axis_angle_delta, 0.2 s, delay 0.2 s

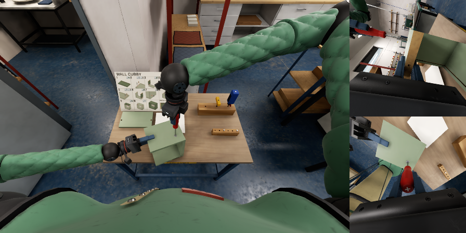R 450 -1 393, -1 -1 -100, 86 -51 0, 27. L 439 117 232, 35 -94 0, 0 -1 -100, 16. Base. Head 0 54. Camera 132 4 861, 58 0 -82, 0 -100 0

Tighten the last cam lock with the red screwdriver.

right position: 0.0 -0.1 -0.9; rotation: -0.01 0.01 -1.00 10.0; gripper: 0.0
left position: 0.0 0.0 0.0; rotation: 0.94 0.17 -0.30 0.7; gripper: 0.0
base: 0.0 0.0 0.0
